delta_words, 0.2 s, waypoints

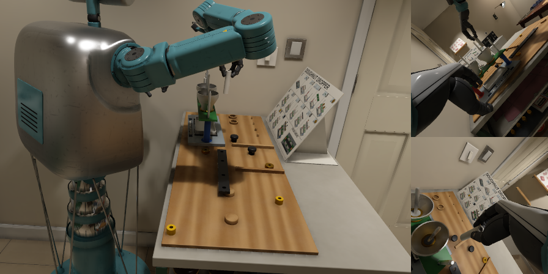R 96 254 1139, 0 100 0, 91 0 42, 10, tips 15 34 124, 21 59 125, 4 60 126. L -181 390 1314, 41 91 -11, -88 42 23, 54, tips 15 -12 125, 21 -81 126, 4 -82 125. Base. Camera 532, 3 41 91, 100 -7 0

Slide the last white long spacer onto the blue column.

R left 34 up 32 near 15 cw 5 close 10t501517494i499490497m501492497 L right 0 open 1t500500500i500500500m500500500 B500500500
